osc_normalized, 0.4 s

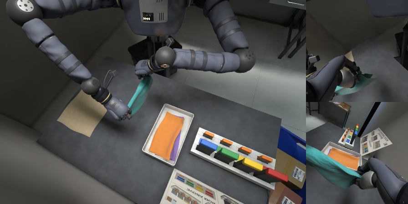R 505 -114 179, -8 14 -99, 59 80 6, 0, tips 14 39 125, 24 49 125, 4 49 126, -10 43 56, -22 42 50. L 333 -31 254, -7 2 -100, 34 94 -1, 0, tips 14 -43 123, 23 -56 125, 6 -57 125, -10 -43 56, -22 -42 51. Base. Camera 820 71 891, -47 -9 -88, -7 100 -6

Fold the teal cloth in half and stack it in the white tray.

[0.160, -0.043, -0.025, -0.173, -0.187, 0.196, 0.99, 0.000, 0.000, 0.000, 0.000, 0.000, 0.000, 0.000, 0.000, 0.000, 0.000, 0.000, 0.000, 0.000, 0.000, 0.000, 0.089, -0.056, -0.205, -0.012, -0.060, -0.046, 1.00, 0.000, 0.000, 0.000, 0.000, 0.000, 0.000, 0.000, 0.000, 0.000, 0.000, 0.000, 0.000, 0.000, 0.000, 0.000, 0.000, 0.000, 0.000]
